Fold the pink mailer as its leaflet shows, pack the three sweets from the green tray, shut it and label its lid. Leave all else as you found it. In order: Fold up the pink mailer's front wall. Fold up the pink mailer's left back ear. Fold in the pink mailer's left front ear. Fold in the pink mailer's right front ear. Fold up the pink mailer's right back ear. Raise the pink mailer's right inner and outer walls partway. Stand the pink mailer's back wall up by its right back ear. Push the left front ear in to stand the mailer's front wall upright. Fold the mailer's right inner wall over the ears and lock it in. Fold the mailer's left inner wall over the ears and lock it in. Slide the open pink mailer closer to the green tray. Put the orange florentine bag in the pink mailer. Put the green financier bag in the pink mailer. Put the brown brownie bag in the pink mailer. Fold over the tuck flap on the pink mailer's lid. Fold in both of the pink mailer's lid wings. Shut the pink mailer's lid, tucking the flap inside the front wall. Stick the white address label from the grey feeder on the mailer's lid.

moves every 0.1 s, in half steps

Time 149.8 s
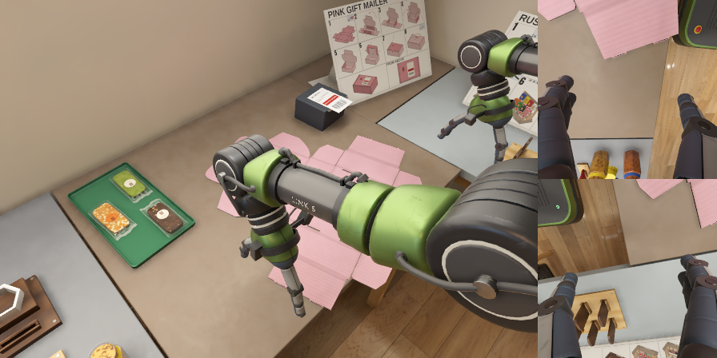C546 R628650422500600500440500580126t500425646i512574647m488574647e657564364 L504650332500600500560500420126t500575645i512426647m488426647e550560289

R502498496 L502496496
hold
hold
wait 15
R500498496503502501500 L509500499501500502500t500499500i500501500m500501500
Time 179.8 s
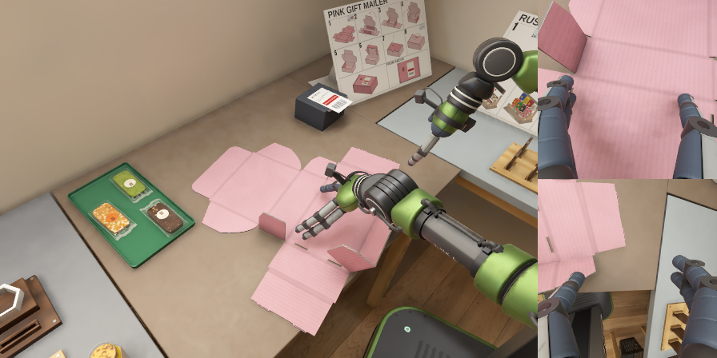C546 R597640415498590543556466575112t500435646i512564647m488564647e683585367 L530667385439576522541506591126t500575646i512426647m488426647e594592284

R572580461 L502548496500500500500
R542588476 L501534497
R520564487
R507532496 L501522497m500501500
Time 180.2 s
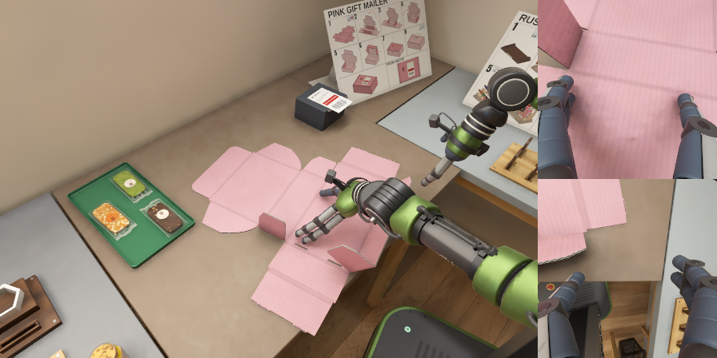C546 R605651411498590544556465575112t500435646i512564647m488564647e692580363 L530670385439575524541505591126t500575646i512426647m488425646e593592286

hold
Lm500502501
Lm500503501
hold
Lm500504502
R495500503
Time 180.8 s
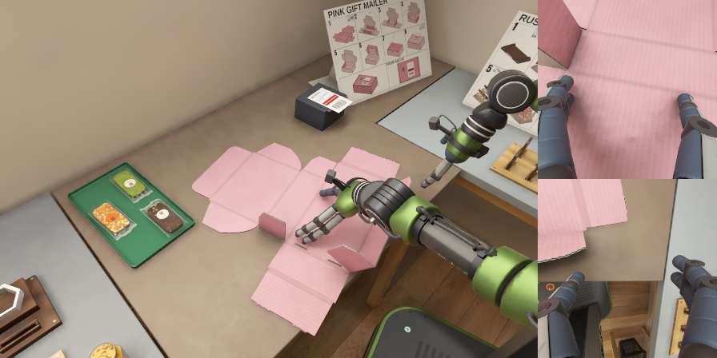C546 R605652410498590543556465575112t500435646i512564647m488564647e692580363 L530670385439575524541504591126t500575646i512426647m488424645e593592286

R493500504 Lm500505502
hold
Lm500506502
hold
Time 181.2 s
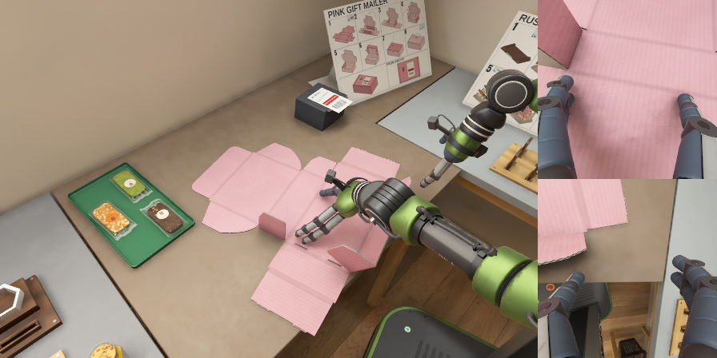C546 R605652411498590543556465575112t500435646i512564647m488564647e692580363 L530670385439575524541504591126t500575646i512426647m488424646e593592286

R497500502
Lm500507503
hold
R490518506
R482542513 Lm500508503
R468554525
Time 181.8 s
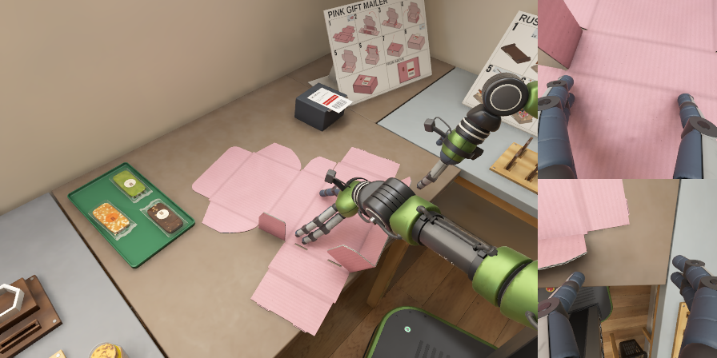C546 R603656412498590543556465575112t500435646i512564647m488564647e690581364 L530670385439575524541505591126t500575645i512426647m488424646e593592286

R459552533
R443530541 Lm500509504
R431504544 Lt500499500
R423480535
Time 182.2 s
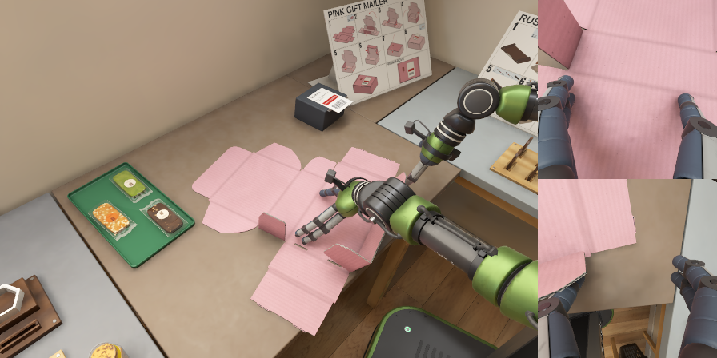C546 R596660417498590543556465575112t500435646i512564647m488564647e681586367 L530670385439575523541505591126t500575645i512426647m488425646e593592286

R420466520 Lm500510504
R422462497 Lm500510503
R424464477
R431474458 Lm500511503
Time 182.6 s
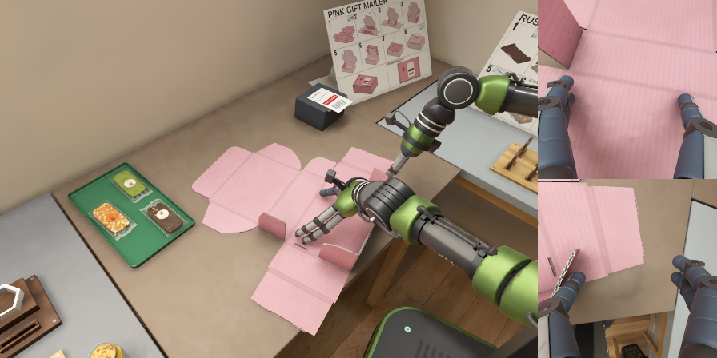C546 R584655418498590544556465575111t500436646i512564647m488564647e673589373 L530670385439575523541505591126t500575645i512426647m488424646e593592286

R437484445
R452496436t500498499
R464508428t500497499 Lm500512504
R481516429
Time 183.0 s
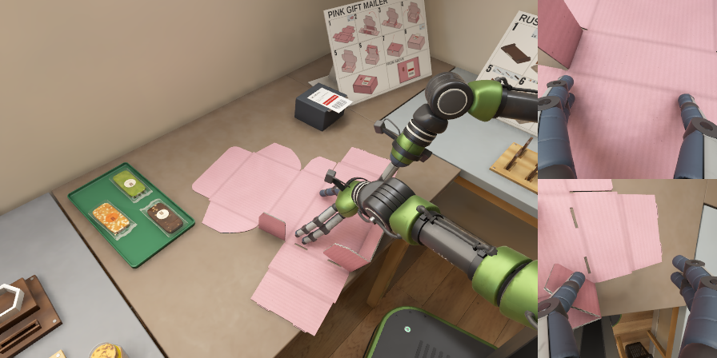C546 R575653407498590544556465575112t500435645i512564647m488564647e670590379 L530670385439575523541505591126t500576645i512426647m488425646e593592286

R492522434
R502524447 Lt500498501m500512504
R508524460 Lm500513505
R508518471
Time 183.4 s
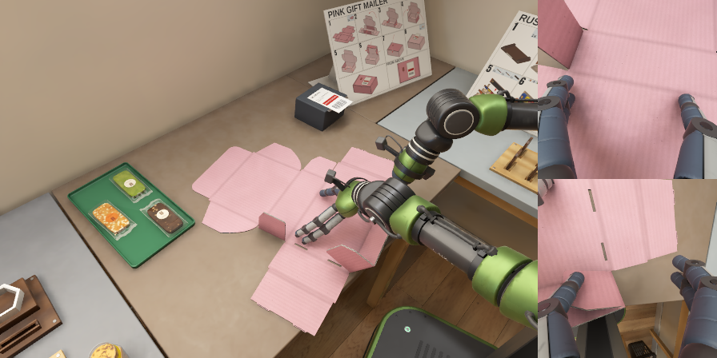C546 R575657398498590544556465575112t500435645i512564647m488564647e671590382 L530670385439575523541505591126t500576645i512426647m488425646e593592286

R507512481 Lt500498502
R504508491 Lt500497502m500513505
Lm500514505
hold
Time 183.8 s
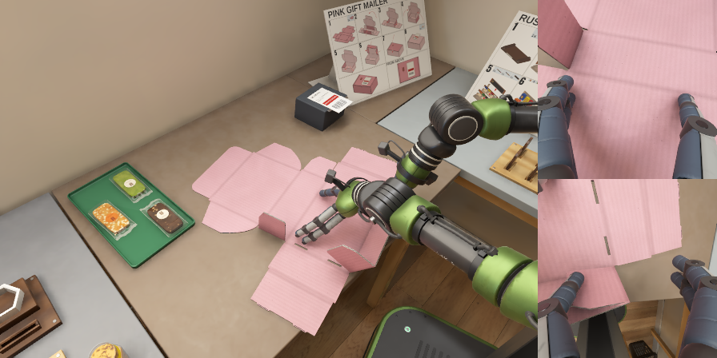C546 R576658396498590543556465575112t500434645i512564647m488564647e672590383 L530670385439575523541505591126t500576646i512426647m488425646e593592286

R498502501
hold
Lt500497501
Lm500515504
R498500501t500502500i500498500m500499500
R508472502t500511500i500490500m500490500
R520434506t500513500i500488500m500488500 Lt500496501
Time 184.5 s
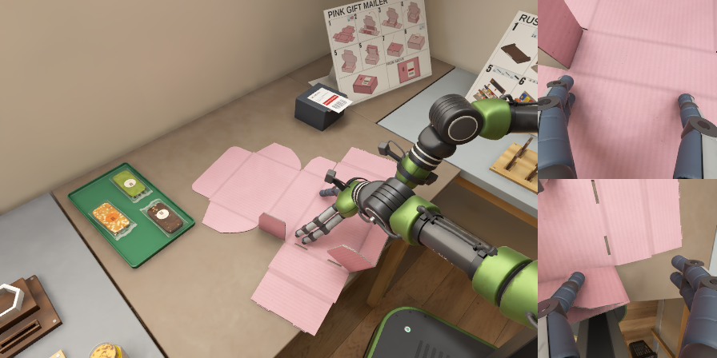C546 R576658396498590543556465575107t500437645i512561647m488562647e672590383 L530670385439575523541505591126t500576645i512426647m488425646e593592286

R525404513494500502500t500512500i500488500m500488500
R517394520487498501500t500512500i500488500m500488500 Lm500516505
R494418528476498503500t500512495i500488495m500488496
R464454532466496503500t500512491i500488491m500488492
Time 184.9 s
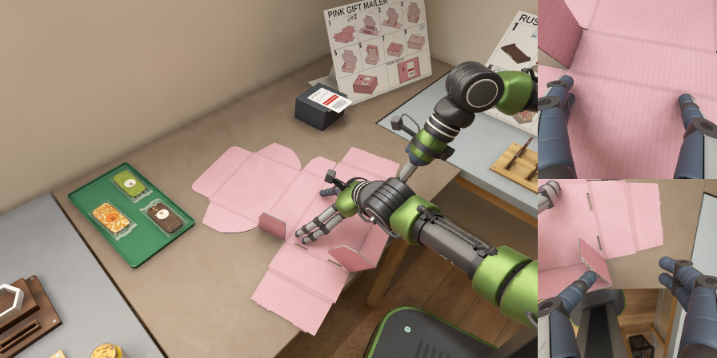C546 R579642399496593538556471578075t500454645i512545646m488546646e676589380 L530670385439575523541505591126t500576645i512426647m488425646e593592286

R438486537460494504500t500514485i500487485m500487486 Lt500495502
R426502540456494505500t500508496i500497500m500496499 Lm500517506
R423508539454494506500t500500499i500500499m500500499 Lt500495503
R422510542454494506500t500503496i500497495m500497494
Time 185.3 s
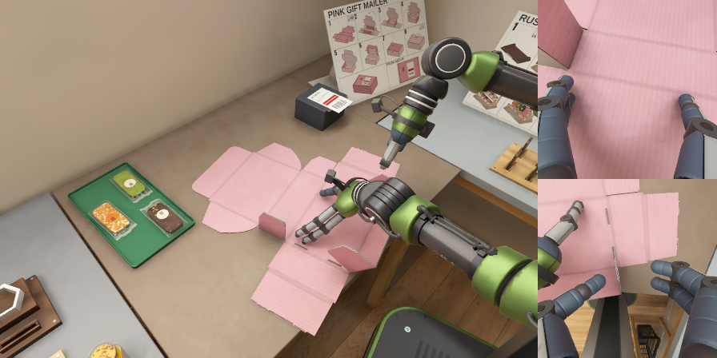C546 R569641404493599515554491584055t500465636i512536639m488537639e662592379 L530670385439575523540505591126t500576645i512426647m488425646e593592286

R420518546455494507500t500502494i500497493m500497493
R417530555455496507500t500503495i500497494m500497494 Lt500494502m500518505
R416548565463496505500t500503498i500498499m500498499
R422564575472498504500t500500499i500500499m500500499
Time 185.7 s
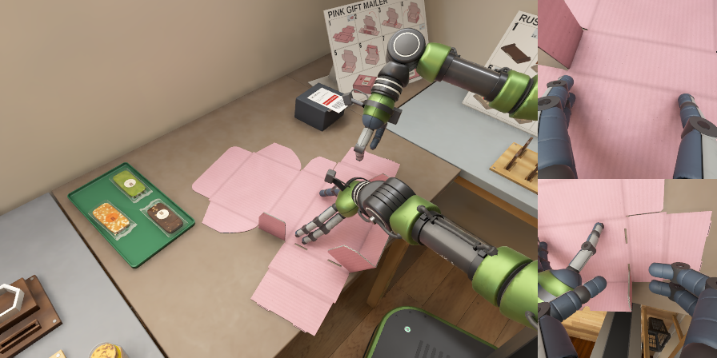C546 R556645411490599490551514585047t500468630i512532631m488532632e644592387 L530670385439575523540505591126t500576645i512426647m488425646e593592286

R432578579482498502500i500499499m500499499
R441588582t500499500
R447594581 Lt500494503m500519506
R450596582
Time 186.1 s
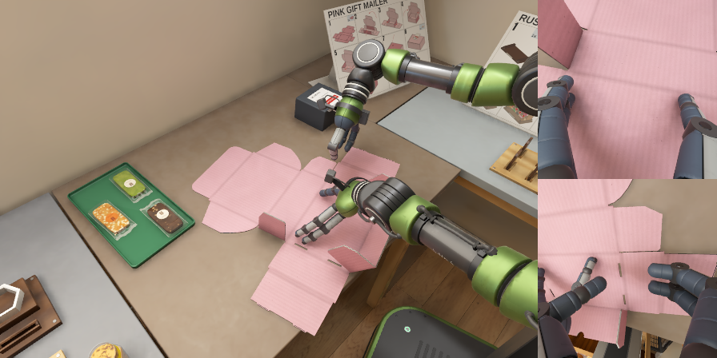C546 R546658424489598482550521584047t500467630i512531631m488531631e628589399 L530670385439576523541505591126t500576645i512426647m488425646e593592286

R461576562
R478546540 Lm500520506
hold
R499506503 Lt500494502
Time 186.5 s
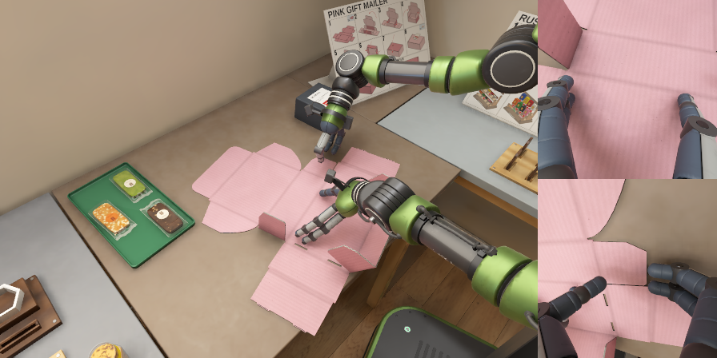C546 R541668431489598482550521584047t500467630i512531630m488531631e618584408 L530670385439576523541505591126t500575646i512426647m488425646e593592286

Lm500521506
Lt500493502
hold
hold
Lm500522506
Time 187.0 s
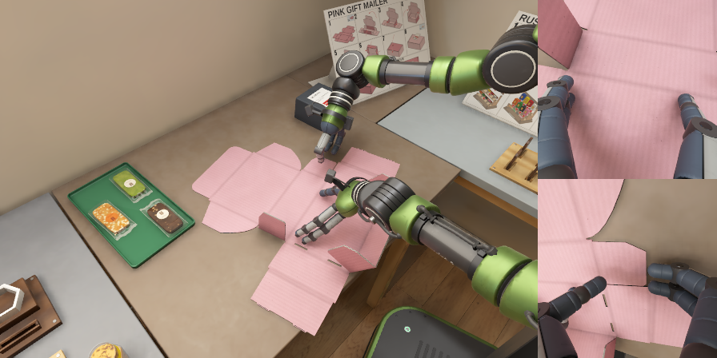C546 R541668432489598482550521584047t500467630i512531630m488531631e618584408 L530670385439576523541505591126t500576645i512426647m488425646e593592286

R502502499 Lt500493503
hold
Lm500523506
hold
R498500501
hold
R498504501 Lt500492504m500523506
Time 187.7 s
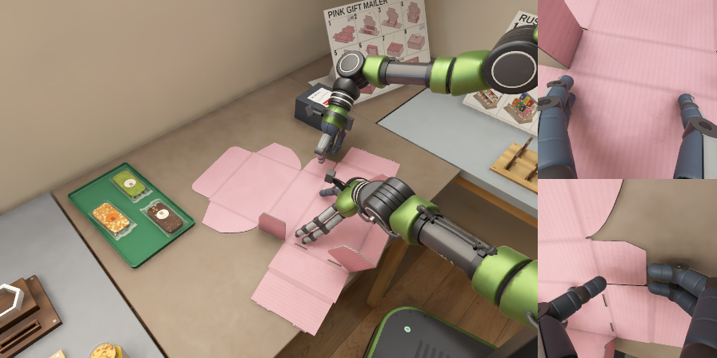C546 R541668431489598482550521584047t500467630i512531630m488531631e618584408 L530670385439576523540505591126t500576645i512426647m488425646e593592286

R498514501
R499524498
R497530499 Lt500491503
R498530497 Lm500523506
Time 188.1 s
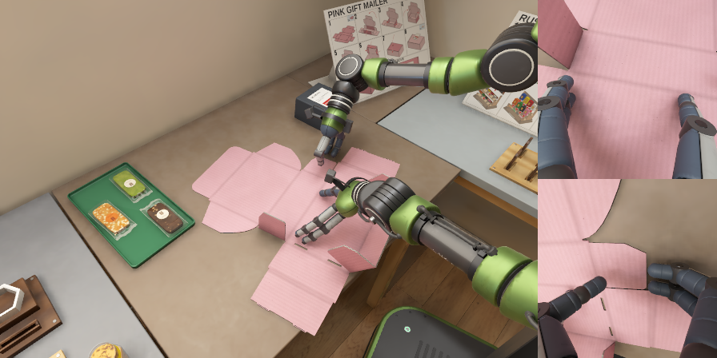C546 R541671431489598482550521584047t500467630i512531630m488531631e617583409 L530670385439576523541505591126t500576646i512426647m488425646e593592286

R493522488 Lm500524506
R488510481
R490496485
R494486490
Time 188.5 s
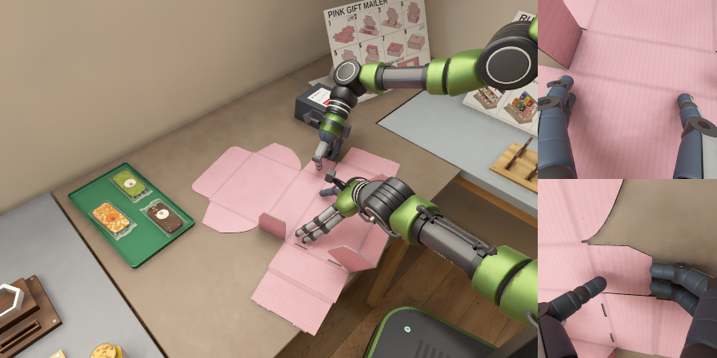C546 R540673430489598483550520584048t500467630i512533631m488533631e616582409 L530670385439576523541505591126t500575646i512426647m488426646e593592286

R496478493m500497500
R495468492i500496499m500496499 Lm500524506
R493462488i500495499m500495499
R489460483i500494499m500494499
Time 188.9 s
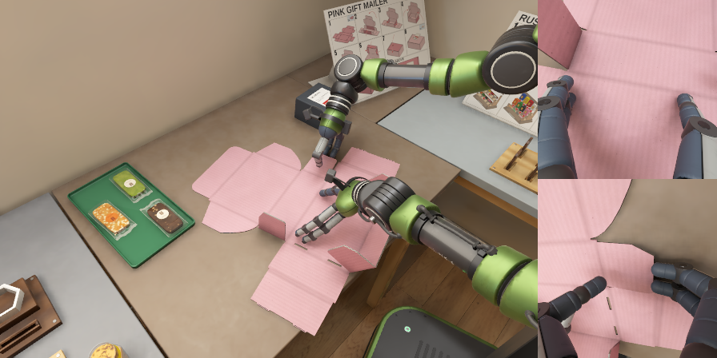C546 R539669429489598483551520584050t500467630i512535631m488535631e618584407 L530670385439576523541505591126t500575646i512426647m488426646e593592286

R486460478i500493499m500493499
R482460471m500492498
R480464465i500492498
R478470462i500491498m500491498
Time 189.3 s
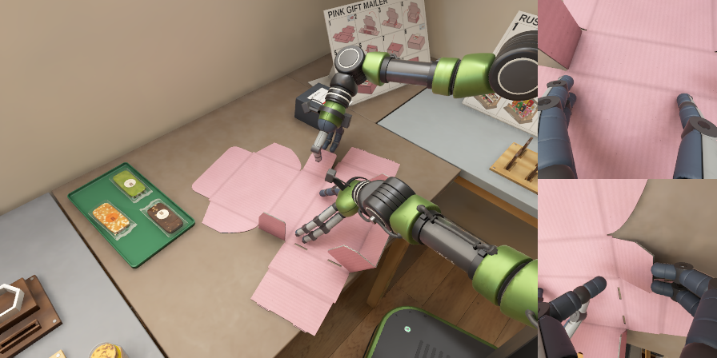C546 R538661426489598483551520584049t500467630i512534631m488534631e620585404 L530670385439575524541505591126t500574646i512426647m488426647e593592286

R477478460m500491499 Lt500493502
R482484471i500493500
R503490505i500495501m500494501
R525500539m500497502 Lt500493503
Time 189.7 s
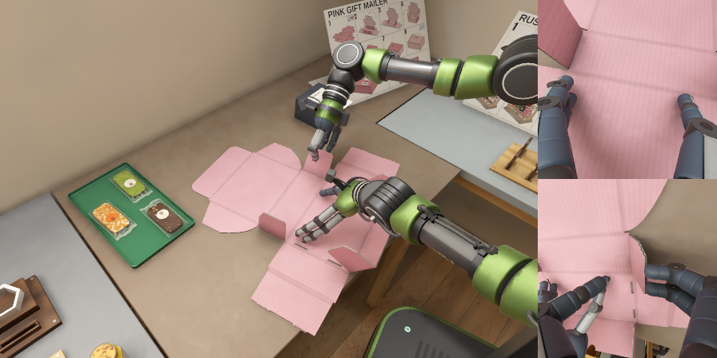C546 R535657422490598483550520584042t500467630i512526629m488526629e620586402 L530670385438575523541505591126t500575645i512426647m488427647e593592286

R536526560i500500502m500500502 Lm500523506
R535554559i500504501m500504501
R524578542i500505501m500505501 Lm500522506
R514582522m500505500 Lm500521506
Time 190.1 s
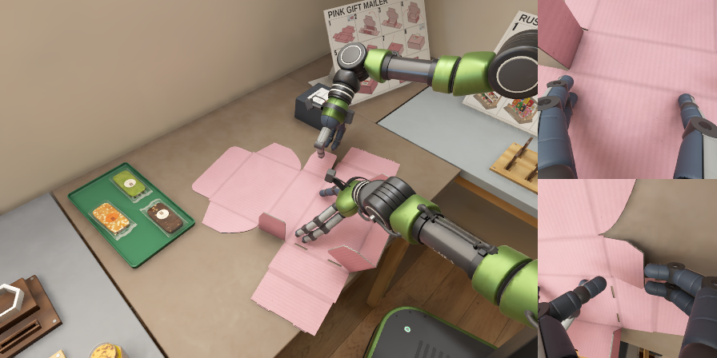C546 R540662430489598482550521584043t500467630i512527630m488527631e620585406 L530670385438576523540505591126t500576645i512426647m488428647e593592286

R503566508i500503500
R499544498 Lt500492504
R498524497 Lm500521506
hold
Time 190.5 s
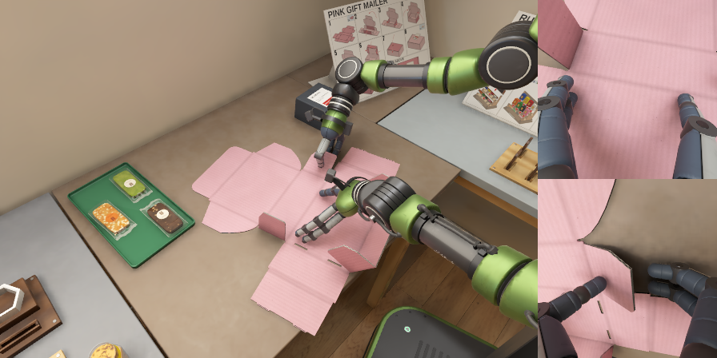C546 R541673431489598482550521584046t500467630i512531631m488531631e616582409 L530670385439576523541505591126t500575646i512426647m488427647e593592286

Lt500492503
Lm500520505
hold
Lt500492502m500520505
R492500491 Lm500519505
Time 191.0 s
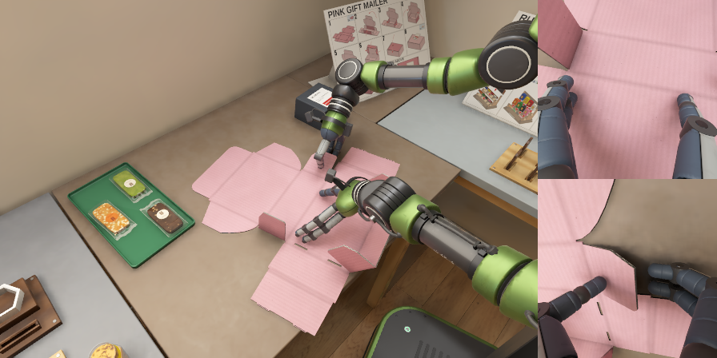C546 R541673431489598482550521584047t500467630i512531631m488531631e616582409 L530670385439576523541505591126t500575646i512426647m488427647e593592286

R484502479
R478500469
R476500463
R480494468 Lm500519505
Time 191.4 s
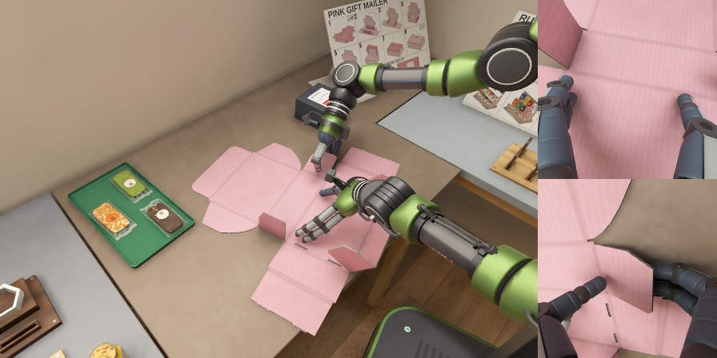C546 R539673428489598482550521584047t500467630i512531631m488531631e616583408 L530670385439576523541505591126t500575645i512426647m488427647e593592286

R484488475
R486472478
R483458473
R475452461
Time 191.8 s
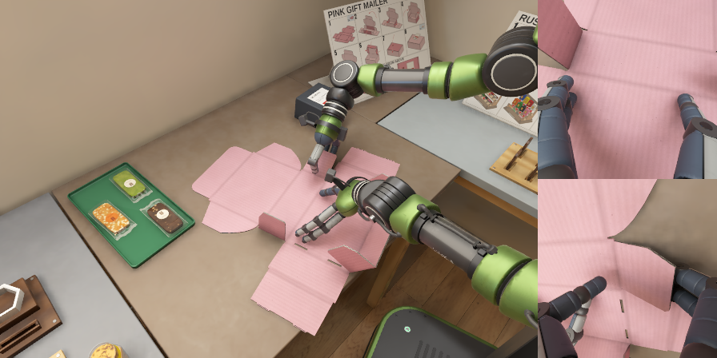C546 R536670424489598482550521584047t500467630i512531631m488531631e617584405 L530670385439576523541505591126t500575645i512426647m488427647e593592286

R469454451 Lt500492504m500518505
R464466443
R461480439
R460498438i500499500m500499500 Lm500518504
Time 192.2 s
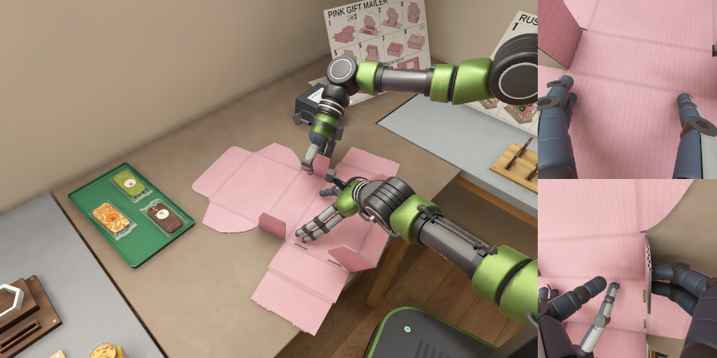C546 R531663415489598482550521584047t500467630i512532631m488532631e618585401 L530670385439576523541505591126t500575646i512426647m488427647e593592286

R463514441
R468528449
R473536458m500498500
R481538470 Lt500492503m500517505
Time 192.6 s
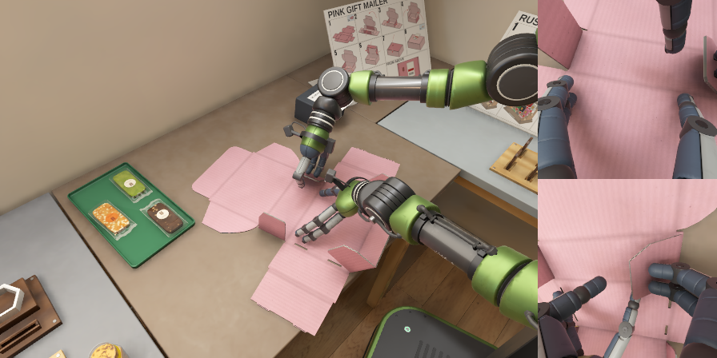C546 R526666406490598482550520584047t500467630i512531631m488531631e614584399 L530670385439576523541505591126t500575646i512426647m488427646e593592286

R486538478i500499500 Lt500492502
R490528488
R496518493
Rm500501500
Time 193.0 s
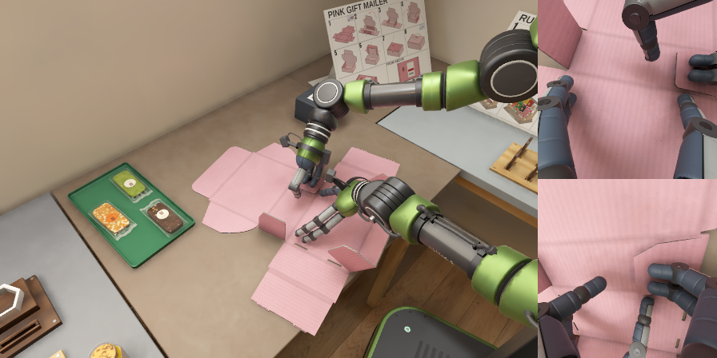C546 R524671403489598482550521584046t500467630i512531630m488530630e611583399 L530670385439576523541505591126t500575645i512426647m488426646e593592286

Lt500493503m500517506
hold
Ri500500501
R502492503
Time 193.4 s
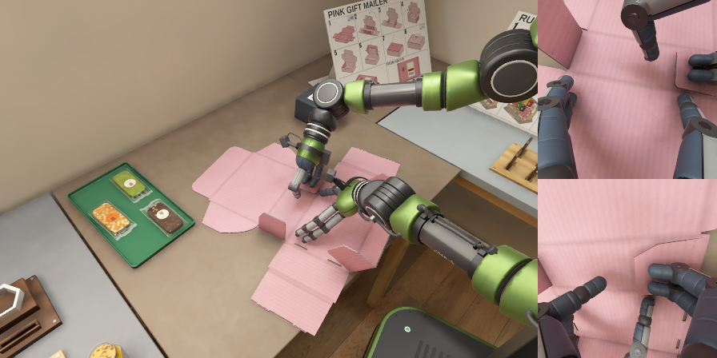C546 R524671403489598483550520584046t500467630i512531630m488530630e610582399 L530670385439575523541505591126t500575645i512426647m488427647e593592286

R510456512
R523418526
R545398540i500501500 Lm500516505
R567402550
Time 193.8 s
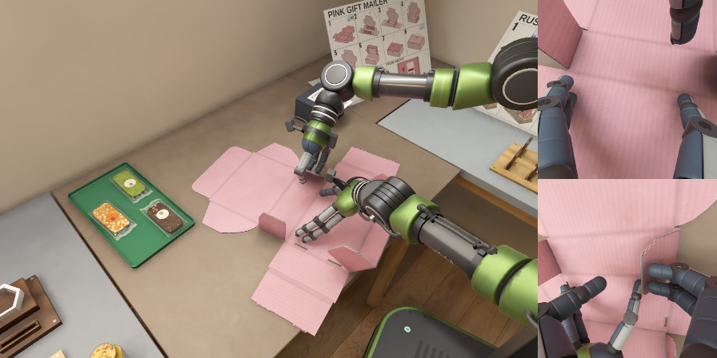C546 R527661406489598482550521584046t500467630i512531631m488531631e617586398 L530670385439576523541505591126t500575645i512426647m488427647e593592286

R587418556
R601440562 Lt500493503
R609472564
R611504567 Lm500515504
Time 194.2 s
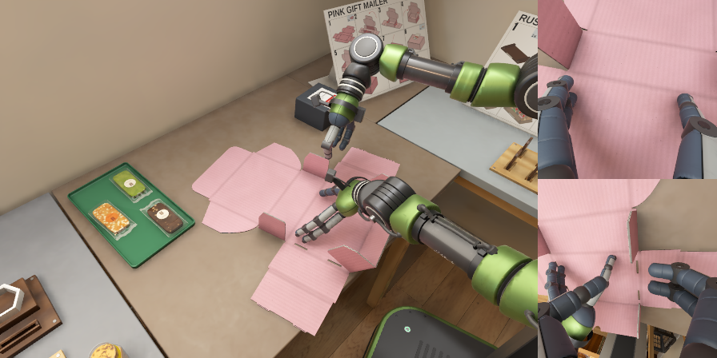C546 R541650416489598482550521584047t500467630i512531631m488531631e629589396 L530670385439576523541505591126t500575646i512426647m488427647e593592286

R610534565
R606554563
R603566562
R602572561
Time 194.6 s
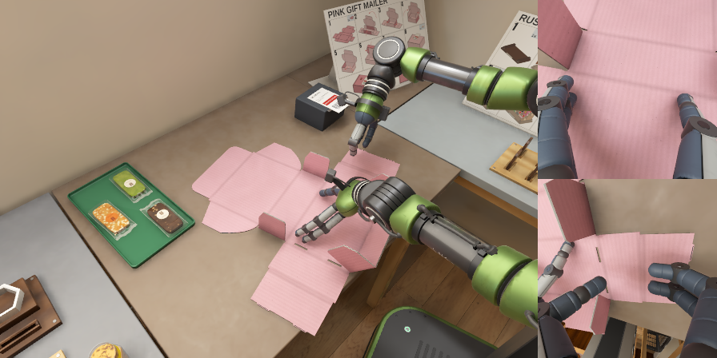C546 R559657426489598482550521584047t500467630i512531631m488531631e637591395 L530670385439575523541505591126t500575646i512426647m488427647e593592286

R601572562
R591566554 Lt500494503
R563546536
hold
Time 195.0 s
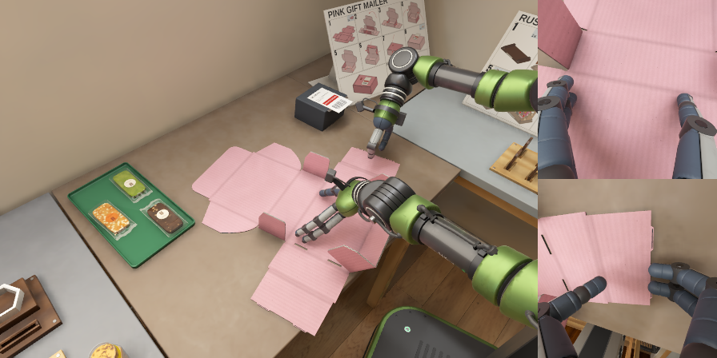C546 R575668436489598482550521584047t500467630i512531631m488531631e640591396 L530670385439575523541505591126t500575646i512426647m488427647e593592286

R509508506 Lt500494502m500514504
hold
hold
R497510499 Lt500494502
R497522499
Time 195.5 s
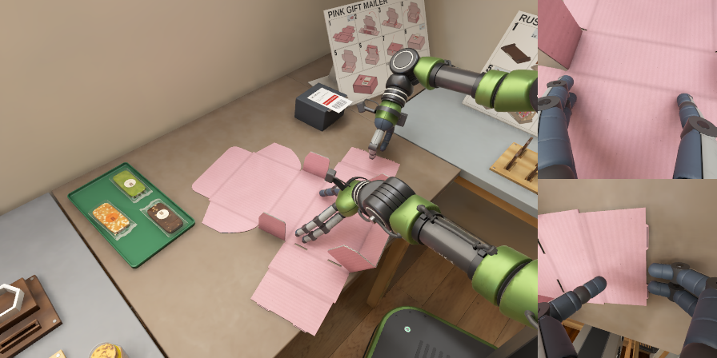C546 R575669436489598482550521584047t500467630i512531631m488531631e640591396 L530670385439575523541505591126t500575646i512426647m488426647e593592286

R497530499
R496532498
R494524490 Lt500495502
R488512481
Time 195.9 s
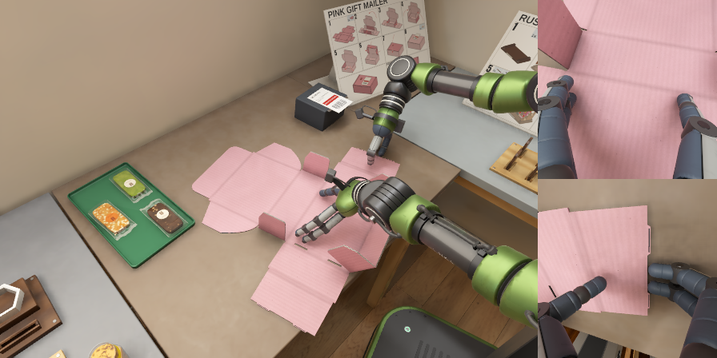C546 R575673435489598482550521584047t500467630i512531631m488531631e639591397 L530670385439575523541505591126t500575646i512426647m488426647e593592286

R489498483
R494488490i500499500
R495478492m500497500 Lm500514505
R495470492m500496499
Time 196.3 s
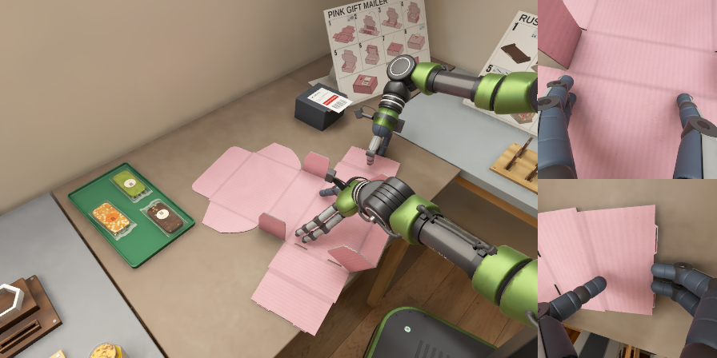C546 R574671434489598483550520584050t500467630i512535631m488535631e640591396 L530670385439575524541505591126t500574646i512426647m488426647e593592286

R493462488i500495499m500495499 Lt500496501
R489460483i500494499m500494499
R485458476i500493499m500493499
R482458471i500492498m500492498
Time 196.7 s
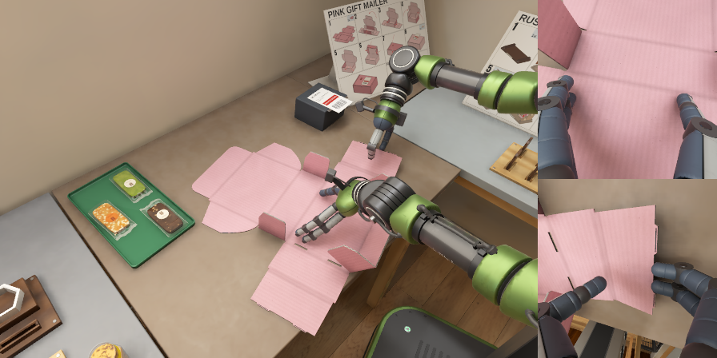C546 R573664432490598483551520584051t500467630i512535631m488535632e641592393 L530670385439575523541505591126t500574645i512426647m488426647e593592286

R479462466
R475468461i500491498m500491498
R474474459i500491498m500490498 Lt500497502
R478482465i500491499
